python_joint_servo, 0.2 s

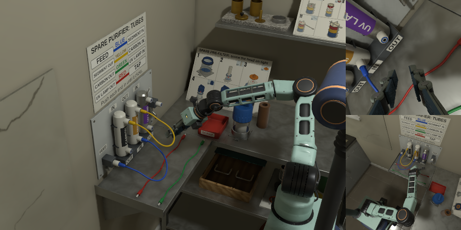R joints 85 61 83 110 98 -36 64, 609 -211 118, 66 5 -75, -40 -82 -41, 27. Torso joints 323. Base. Camera -30 1148 1189, 36 -76 -54, -90 -43 0
arm.servo_j([1.476, 1.072, 1.450, 1.917, 1.708, -0.628, 1.122])
arm.gripper.move(0.027)
torso.move(0.323)
base.move(0.000, 0.000, 0.000)

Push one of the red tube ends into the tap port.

arm.servo_j([1.455, 0.960, 1.396, 1.977, 1.584, -0.659, 1.383])
torso.move(0.322)
